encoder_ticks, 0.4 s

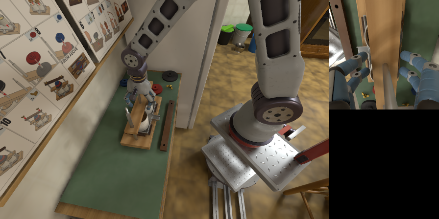R joints 45 24 118 0 34 -6, 607 -346 161, 5 -4 -100, 77 -64 6, 63, tips 19 -39 147, 18 40 146, -18 40 146, -18 -39 146. Torso joints 454. Base. Camera 742 97 688, -31 -53 -79, -86 51 0
2562,2325,3387,2053,2439,1984,63,19,-39,147,18,40,146,-18,40,146,-18,-39,146,454,0,0,2048

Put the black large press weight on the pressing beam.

2598,2286,3393,2047,2467,2000,51,19,-32,147,18,33,146,-18,34,146,-18,-33,146,454,0,0,2048
